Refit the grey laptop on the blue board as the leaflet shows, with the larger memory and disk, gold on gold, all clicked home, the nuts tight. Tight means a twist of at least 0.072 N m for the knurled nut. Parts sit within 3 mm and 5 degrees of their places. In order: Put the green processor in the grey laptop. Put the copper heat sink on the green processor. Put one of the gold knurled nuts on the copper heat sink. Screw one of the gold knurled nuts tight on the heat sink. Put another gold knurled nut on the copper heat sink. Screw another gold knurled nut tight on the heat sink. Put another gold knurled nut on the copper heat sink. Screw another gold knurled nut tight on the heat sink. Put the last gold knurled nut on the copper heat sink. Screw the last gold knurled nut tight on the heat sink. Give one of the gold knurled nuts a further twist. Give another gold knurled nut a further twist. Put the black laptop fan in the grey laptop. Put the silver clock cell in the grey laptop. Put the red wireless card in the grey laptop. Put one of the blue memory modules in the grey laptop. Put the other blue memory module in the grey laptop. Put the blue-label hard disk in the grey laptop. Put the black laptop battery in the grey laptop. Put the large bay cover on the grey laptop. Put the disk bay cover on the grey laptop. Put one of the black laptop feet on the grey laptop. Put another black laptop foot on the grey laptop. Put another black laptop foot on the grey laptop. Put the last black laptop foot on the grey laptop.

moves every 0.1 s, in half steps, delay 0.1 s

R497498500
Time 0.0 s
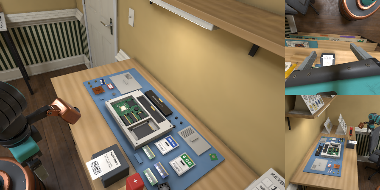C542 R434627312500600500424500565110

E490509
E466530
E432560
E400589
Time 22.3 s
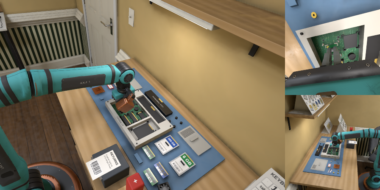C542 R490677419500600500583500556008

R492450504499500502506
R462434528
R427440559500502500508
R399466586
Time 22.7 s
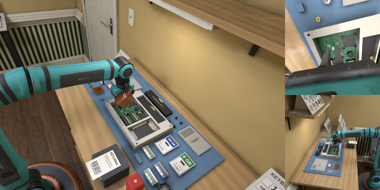C542 R485669424500600500583500555022

R386484599500502500507
R378496602
R376498603502500501506
R382500600502500501500
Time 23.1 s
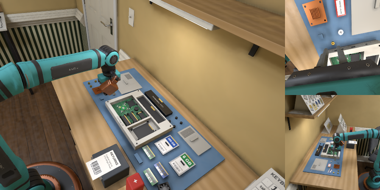C542 R464667442500600499584500555035

R394504591
R421514568
R450522542
R477518518
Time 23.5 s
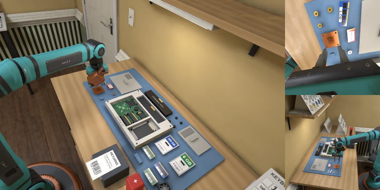C542 R449670455500600499584500555035

R491508506
hold
hold
hold
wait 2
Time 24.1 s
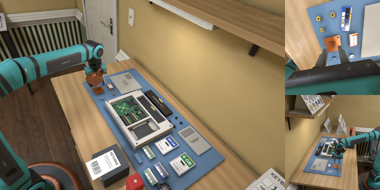C542 R448671456500600500584500555035

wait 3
R499498497
hold
hold
R500510500
R501524503
R501536503
R500536500
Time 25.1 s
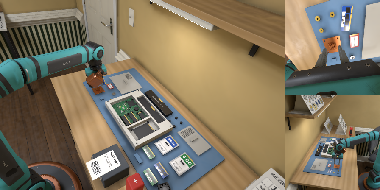C542 R448675457500600500584500555035

R499530497
R499524497
R498514499
hold
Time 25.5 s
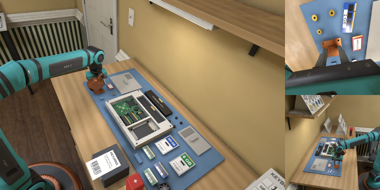C542 R448680457500600500584500555035

hold
hold
R499498497500502500486
hold
hold
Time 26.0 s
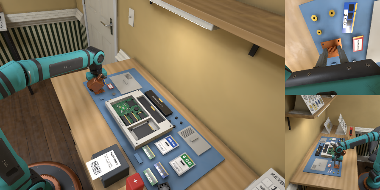C542 R448680457500600500584500554025

R500498500500500500492
hold
hold
R499498497
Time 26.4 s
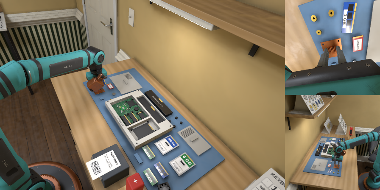C542 R448680457500600500584500554025

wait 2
R499478497
R502458497
R516434482
R536426466
R565440439
